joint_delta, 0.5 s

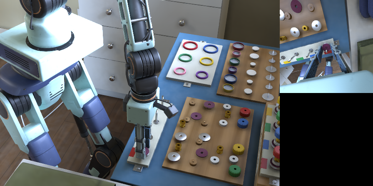R joints -7 37 -18 118 24 28 -50, 451 -62 43, 0 0 -100, 36 -93 0, 33. Torso joints 373. Base. Camera 949 -699 873, -49 61 -62, 78 63 0

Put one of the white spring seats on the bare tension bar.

R500500500500500500500515 B500500500
